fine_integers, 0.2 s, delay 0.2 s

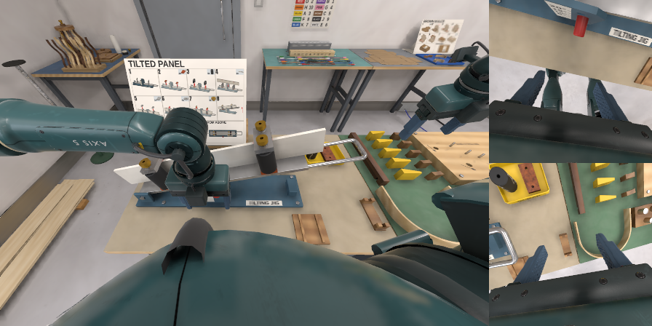R 299 -528 303, 14 -24 -96, -26 -94 20, 80. L 306 16 192, 1 0 -100, -26 -97 0, 80. Base. Head -15 49. Camera 105 -20 549, 64 -17 -75, -26 -97 0
29922,-52830,30261,28798,-3613,2550,8038,30586,1590,19164,-31131,4089,-179,8004,0,0,0,-2601,8506

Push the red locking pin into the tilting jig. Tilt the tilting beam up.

done
